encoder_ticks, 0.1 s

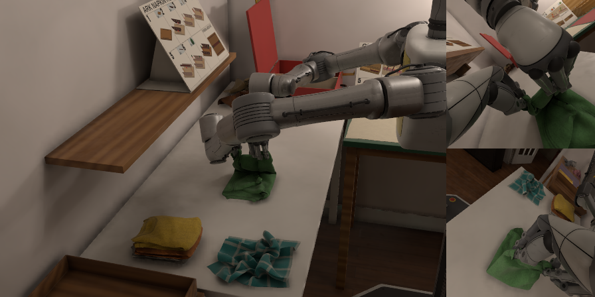R joints 58 37 -62 115 72 -78 -8, 532 -30 116, 0 -28 -96, -1 96 -28, 0, tips 17 40 135, 25 51 135, 5 51 135, -11 51 131. L joints 80 40 -108 81 0 27 73, 630 -32 118, 1 -32 -95, -1 95 -32, 0, tips 18 -44 134, 26 -58 137, 7 -51 135, -11 -52 132. Torso joints 739. Base. Camera 184 1414 888, 29 -85 -45, -95 -30 -4
2703,2471,1346,3356,2867,1164,1958,0,17,40,135,25,51,135,5,51,135,-11,51,131,2953,2504,823,2975,2048,2352,2880,0,18,-44,134,26,-58,137,7,-51,135,-11,-52,132,739,0,0,2048

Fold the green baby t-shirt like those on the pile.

2720,2418,1313,3320,2837,1149,1983,0,23,82,112,18,29,123,5,39,128,-11,51,131,2898,2529,857,2963,2054,2386,2832,0,23,-84,112,19,-29,123,5,-39,128,-11,-52,131,739,0,0,2048
